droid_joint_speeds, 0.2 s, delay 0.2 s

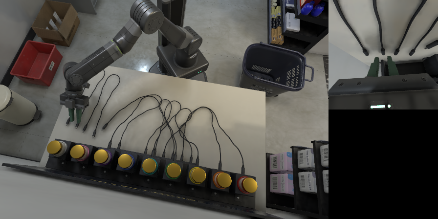R joints 79 46 50 34 52 -52, 242 -728 41, 54 -46 -71, 65 76 0, 21. Torso joints 255. Base. Camera 662 -495 882, -30 17 -94, 47 88 1

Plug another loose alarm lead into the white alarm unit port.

[-0.01, 0.02, 0.03, 0.01, -0.05, -0.03, 0.81, 0.000, 0.000, 0.000, 0.00]
